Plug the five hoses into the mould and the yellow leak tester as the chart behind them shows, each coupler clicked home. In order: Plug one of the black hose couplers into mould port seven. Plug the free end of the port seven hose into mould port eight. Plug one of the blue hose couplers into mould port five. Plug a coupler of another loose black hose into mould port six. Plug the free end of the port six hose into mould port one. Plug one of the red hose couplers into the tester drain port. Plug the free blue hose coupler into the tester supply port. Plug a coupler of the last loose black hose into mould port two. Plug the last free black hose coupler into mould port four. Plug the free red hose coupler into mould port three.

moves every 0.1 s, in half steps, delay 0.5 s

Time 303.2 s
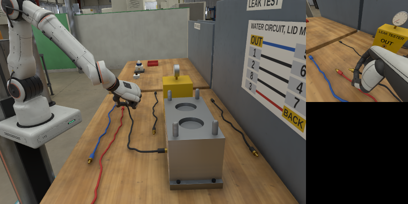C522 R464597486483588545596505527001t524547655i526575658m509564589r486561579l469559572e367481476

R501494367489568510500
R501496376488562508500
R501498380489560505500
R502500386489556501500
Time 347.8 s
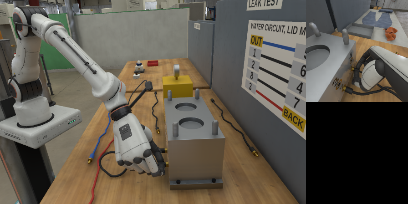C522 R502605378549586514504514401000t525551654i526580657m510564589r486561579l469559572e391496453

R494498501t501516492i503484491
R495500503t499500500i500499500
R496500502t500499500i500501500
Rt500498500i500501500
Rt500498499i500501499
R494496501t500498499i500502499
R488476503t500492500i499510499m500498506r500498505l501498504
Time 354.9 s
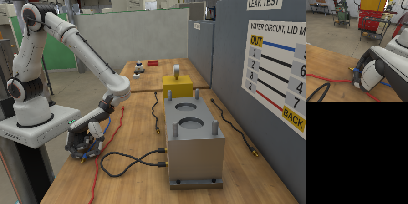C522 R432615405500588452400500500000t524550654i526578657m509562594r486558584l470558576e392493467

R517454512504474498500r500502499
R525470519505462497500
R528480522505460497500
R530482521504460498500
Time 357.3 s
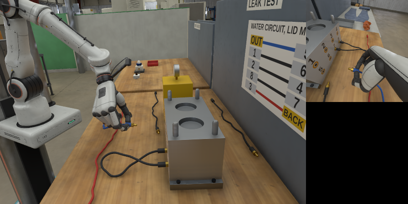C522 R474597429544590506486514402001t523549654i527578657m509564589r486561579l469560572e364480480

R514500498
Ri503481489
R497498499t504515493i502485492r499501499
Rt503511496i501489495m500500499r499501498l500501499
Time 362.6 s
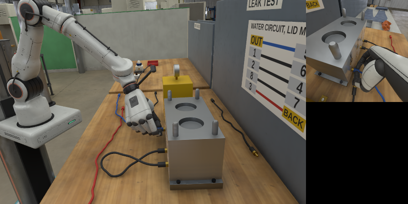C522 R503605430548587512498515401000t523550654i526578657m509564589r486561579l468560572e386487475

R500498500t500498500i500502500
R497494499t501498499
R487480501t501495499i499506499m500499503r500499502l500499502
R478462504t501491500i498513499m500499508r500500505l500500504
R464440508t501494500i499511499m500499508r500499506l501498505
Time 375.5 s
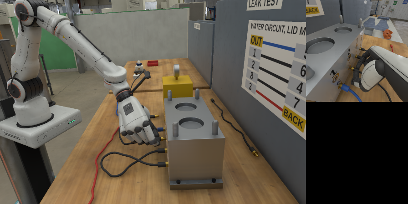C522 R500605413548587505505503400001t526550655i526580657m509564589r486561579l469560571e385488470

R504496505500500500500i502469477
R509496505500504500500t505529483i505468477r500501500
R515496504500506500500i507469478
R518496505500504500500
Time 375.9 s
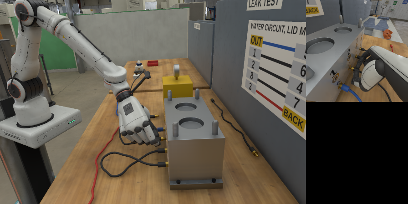C522 R499605412548588505505504400000t527552654i530581658m509564589r485561579l469560572e385488470

R520498506500504500500
R522496505
R526496503500502500500t506530482i507470479
R526496503
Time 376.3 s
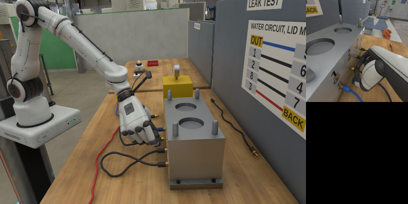C522 R501605413548588504502504400000t524552654i526581657m509564589r485561580l469559572e386489470

hold
hold
hold
R503498501499490498500
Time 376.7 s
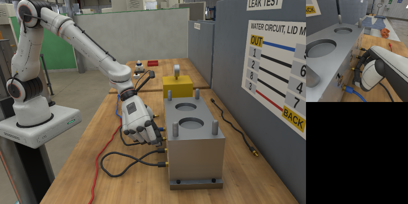C522 R502605413548588503498504400000t522552654i526581657m509564589r485561580l469559572e388490470

R491498500499484498500
R489498501500488500500
hold
R495498503
hold
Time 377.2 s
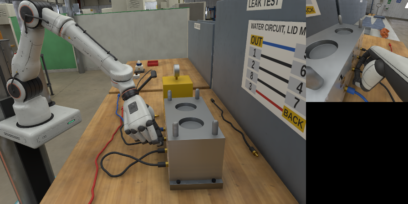C522 R503605413548588503498504400000t522553654i526581657m509564589r485561580l469559572e388490470

Rt503523487i505476485
Rt501508496i502491496
R496498502t500499500i500501500
Rt500499500
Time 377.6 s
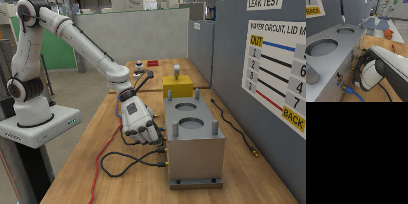C522 R503605413548587506505504400000t524552654i526581657m509564589r485561580l469559572e387489470

R498500501t500498500i500502500
R498498501t500498500i500502500
R496494500t500494499i499506499m500499503r500499502l500499502
R487476501t500490500i498510499m500499508r500500505l501497504
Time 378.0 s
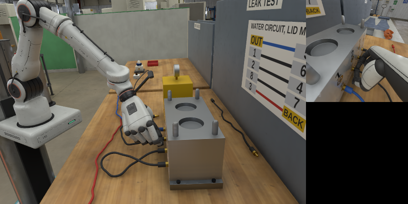C522 R502605413548587506505504400000t524552654i526581658m509564589r485561580l469559572e387489470

R479456503t500493500i499508499m500497510r500497508l501498507
R467438509i500503500m500498510r500499504l501499504
R458434520500500500500m500500508r500496506l501500503
R459434555500498500500i500499500m500501506r500497505l500500502
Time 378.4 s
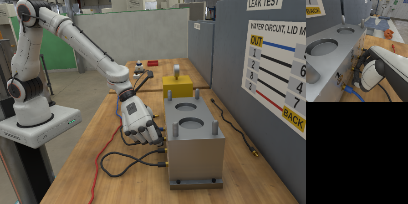C522 R502605413548587506505504400003t524550655i526584658m509564589r485561580l469559572e387489470

R466446591499496503500
R471458617499494503500r500500503l500500502
R475470631499494503500r500501502l501500502
R478484636499492503500r500501502l501500502
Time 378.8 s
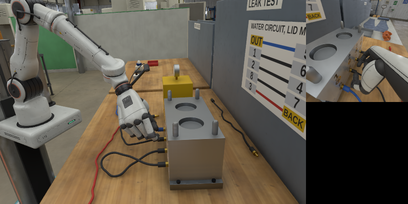C522 R497594415549587506505504400014t524541654i525593657m509561601r486559587l469556579e375483474

R482494639500492500500l501500502
R485508637500490500500l501500502
R490520629500490500500
R494540613500492500500l500499501
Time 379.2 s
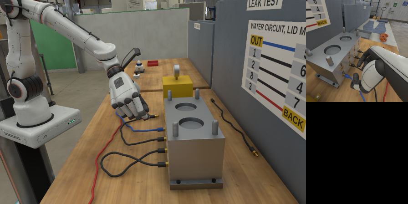C522 R490584435548587506507503400014t524541654i525592657m509562605r486556592l469556581e362479482

R498558585500494500500l500499501
R504576547
R507586514
R506574499
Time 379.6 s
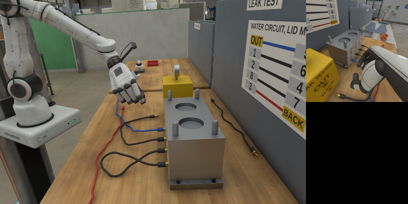C522 R486583465548587506513500401014t524541654i525592657m509562605r486557594l470556584e358478486

R505552497
R501526497
hold
R497498499
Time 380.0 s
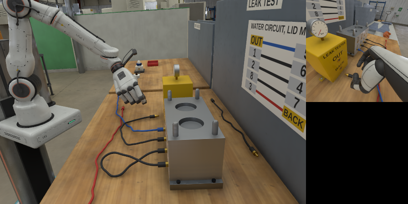C522 R487594480548587506515498401014t524541654i525592657m509562605r486557594l469555584e366480489

hold
hold
hold
R512510492502498499500
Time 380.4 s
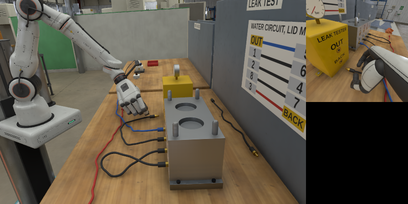C522 R488607480548587507516499401014t524541654i525592657m509562605r486557594l469555585e374483491

R524522486502496499500
R524528489
R516526497500498500500
R505522497
R501516497
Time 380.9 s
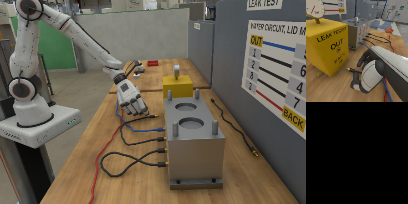C522 R489607480548587507516500401014t524541654i525592657m509562605r486557594l469555585e375483491

R497506499
hold
hold
Rt500502500i500498500
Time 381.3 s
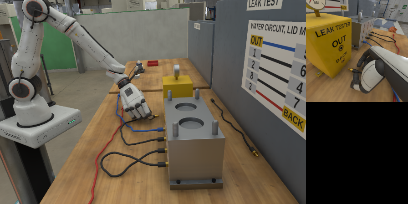C522 R493612478548587509518500402014t524541654i525592657m509562605r486557594l469555585e381485491

Rt500505500i500495500
hold
Ri501495500
Rt500502500i501495500
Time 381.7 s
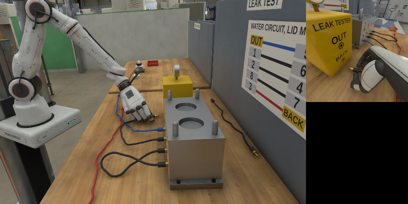C522 R494614478548587509518500402014t524541654i525592656m509562605r486557594l469555585e383486491

hold
R499500498t499502500i500495500
Rt499503500i500495500
Rt499503500
Rt500502499i500498499
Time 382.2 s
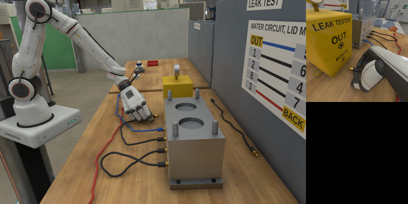C522 R494614478548587509518500402008t525546654i525587656m509562605r486557594l469555585e383486491

Rt501509496i502492495m500500497r500500497l501501497
Rt502515492i503485491m500499495r500500496l501501496
R497496499t502516493r500500496
R499474503t501512496i502489495m500500495r500500496l501501496
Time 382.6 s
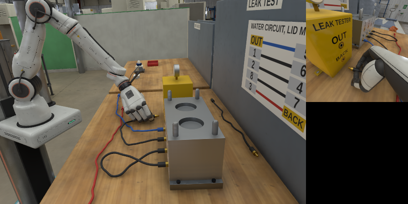C522 R494614478548587509518500402003t525548654i526581657m509562605r486557594l469555585e383486491

R500448504t500507498i501493497m500500495r500500496
R496430491t501508497i502492496r500501496l501501497
R486426469503502501500t501507497i501492496m500500496r500501496l500501497
R474428435506508504500m500500496r500501496l500501497
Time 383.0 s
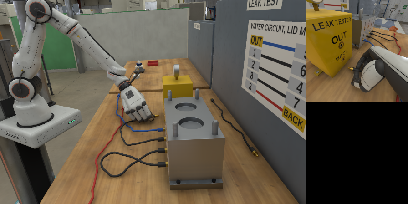C522 R494615478548587509518500402000t525550653i526580655m509561601r486557591l470556581e383486491

R464432409507512506500t501508497i501491496m500500496r500501496l500501497
R459438393507512506500t501510496i502490495m500501496r500501496l500501497
R458444387509512505500t502512495i503488494
R462450381509514505500t502514494i503486493m500502498r499502498l500501498
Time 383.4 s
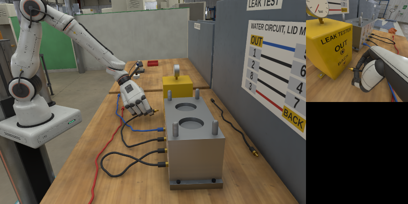C522 R493605478548587509518500402000t524550654i526580656m509561596r486557587l470557578e376483490

R470460384508514503500t503516493i503485491m500502499
R486476400506512504500t502518492i502483490r499502499
R504492425504510503500
R530514460t503519491i502482490
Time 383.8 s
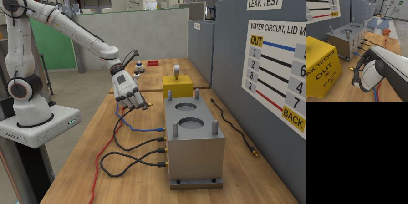C522 R485589457546588511510507401000t524550654i526580656m509562591r486558581l469559574e359479484

R547528487r500501499
R553528499
R543516502
R523506502
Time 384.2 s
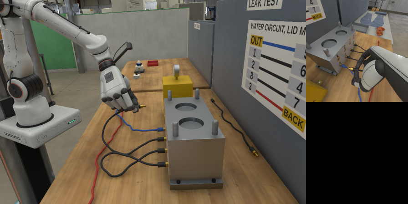C522 R480582434545589513501514401000t525550654i528580656m509564589r486560580l469560572e358478481

hold
R498498501t503517492i504483491m500500499
Rt502513495i502487494r500501499l500500499
Rt501508497i498491496m500501498
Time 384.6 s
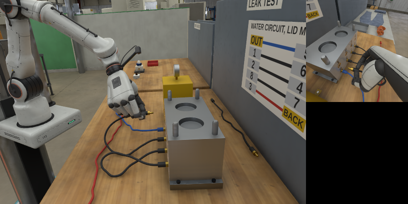C522 R490587431544589513499514401000t525550654i526579656m509564589r486561579l469560572e369481478

Rt503510495i493492495m500500499
Ri500492495l501500500
Rm500500501l501500501
hold
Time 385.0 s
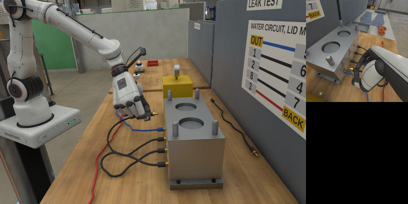C522 R492588431544589512499514401000t525550654i529579657m509564589r486561579l469560572e370481478

R500498500
R508500498499498498500
R517500499501494497500
R522500499
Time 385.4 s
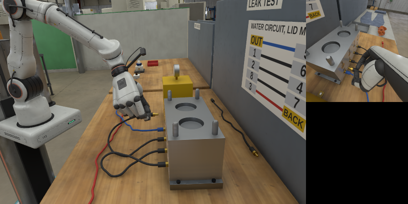C522 R492588431544589512499514401001t525550655i526579657m509564588r486562579l468560571e370481478

R520498500i502491495r499500500
R515498499t502509496i502492496
R511496499499500498500
R506498499
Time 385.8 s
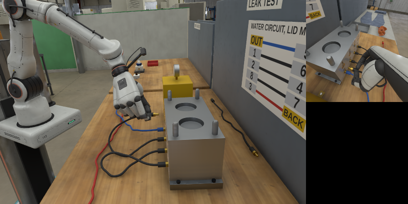C522 R494588431545589512500514401001t525550654i526579657m509565588r486562579l469560572e372482478

R504498500
hold
Rt502511495i501490494
Rt502513494i501488493
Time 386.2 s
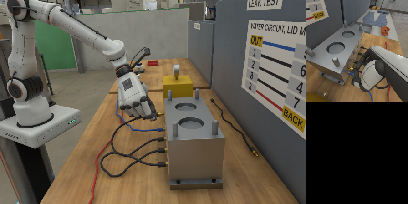C522 R498588431545588514502514401001t525550654i526579657m509565589r485562579l469560572e375483477

Rt502515493i502486492
Rt504519490i504482489m500499501
R500498500t505529484i506474482r500499501l501499501
R503498501500502500500t505531482i506472480
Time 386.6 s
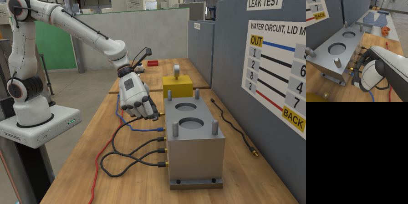C522 R499588431545588513502514401001t525550654i526579657m509565589r485562579l469560572e375483477

R507498501500504500500i506471480
R514496502500506500500i507471480r500501499l500501500
R517496503500506500500t506531482
R519496502500504500500
R523496502500504500500
R525496501t506531482i507470479
